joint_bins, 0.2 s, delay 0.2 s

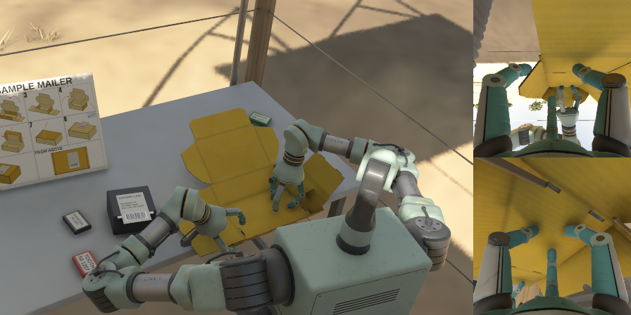R joints 78 29 -83 82 -125 105 6, 539 -139 20, -10 12 -99, -98 -21 7, 47, tips 0 -32 147, 27 16 146, -27 15 147. L joints 44 42 -51 120 -129 81 81, 437 67 41, 14 -65 -74, 77 54 -33, 73, tips 0 45 147, 38 -23 147, -39 -23 147. Torso joints 307. Base. Camera -678 631 1291, 71 -35 -62, -35 -93 12

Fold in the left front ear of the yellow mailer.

128 128 128 128 128 128 128 112 128 129 128 128 128 128 128 128 128 140 115 124 114 126 133 128 132 128 128 128 129 129 127 128 128 128 128 128 128 128
